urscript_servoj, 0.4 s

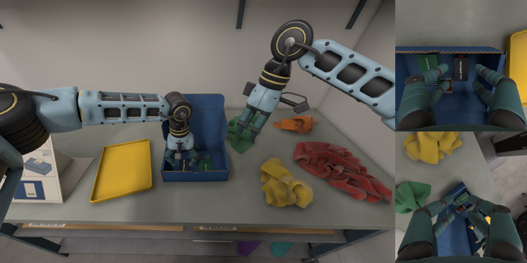R joints 105 42 -80 95 -70 102 94, 461 -145 1055, -4 16 -99, -80 58 13, 24, tips 18 -20 131, 19 20 131, -19 20 131, -19 -20 131. L joints 110 21 -113 91 -71 75 154, 484 54 898, 1 0 -100, -1 100 0, 43, tips 18 30 130, 19 -30 131, -19 -30 131, -19 30 131. Torso joints 620. Base. Camera 139 -1 1329, 76 0 -65, 0 -100 0
servoj([1.8276, 0.7412, -1.3886, 1.6559, -1.2146, 1.7867, 1.6381]) # right
rq_move(199) # right
set_thumb([0.018, -0.020, 0.131]) # right
set_index([0.019, 0.020, 0.131]) # right
set_middle([-0.019, 0.020, 0.131]) # right
set_ring([-0.019, -0.020, 0.131]) # right
servoj([1.9224, 0.3591, -1.9717, 1.5796, -1.2434, 1.3051, 2.6911]) # left
rq_move(156) # left
set_thumb([0.018, 0.030, 0.130]) # left
set_index([0.019, -0.030, 0.131]) # left
set_middle([-0.019, -0.030, 0.131]) # left
set_ring([-0.019, 0.030, 0.131]) # left
set_torso([0.620])
set_base([0.000, 0.000, 0.0000])

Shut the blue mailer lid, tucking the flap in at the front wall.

servoj([1.9202, 0.5954, -1.4332, 1.5717, -1.2409, 1.8256, 1.3773]) # right
set_index([0.019, 0.021, 0.131]) # right
servoj([1.9962, 0.3600, -1.9353, 1.5570, -1.1719, 1.3836, 2.6659]) # left
rq_move(148) # left
set_thumb([0.018, 0.032, 0.131]) # left
set_index([0.019, -0.032, 0.131]) # left
set_middle([-0.019, -0.031, 0.131]) # left
set_ring([-0.019, 0.032, 0.131]) # left
set_base([0.000, 0.000, -0.0001])
